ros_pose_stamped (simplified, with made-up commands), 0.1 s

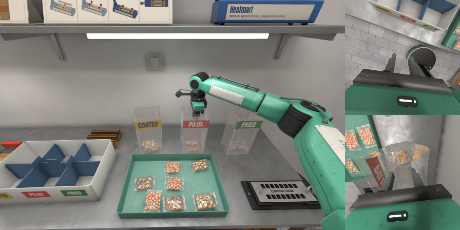R 703 -218 1005, 0 -1 -100, 99 -12 0, 48. L 329 471 1125, 15 0 -99, 2 -100 0, 36. Base. Head -9 34. Camera 142 -12 1439, 81 -12 -57, -15 -99 0
right_pose: {position: {x: 0.7030, y: -0.2182, z: 1.0049}, orientation: {x: 0.748, y: 0.664, z: -0.004, w: 0.004}}
right_gripper: {position: 0.0485}
left_pose: {position: {x: 0.3289, y: 0.4712, z: 1.1252}, orientation: {x: 0.997, y: 0.009, z: 0.073, w: 0.001}}
left_gripper: {position: 0.0356}
base: {forward: 0.0000, left: 0.0000, turn_left: 0.000}
head: {pan: -0.150, tilt: 0.601}

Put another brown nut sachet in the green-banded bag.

right_pose: {position: {x: 0.7039, y: -0.2182, z: 1.0335}, orientation: {x: 0.748, y: 0.664, z: -0.003, w: 0.004}}
base: {forward: 0.0001, left: 0.0000, turn_left: 0.000}
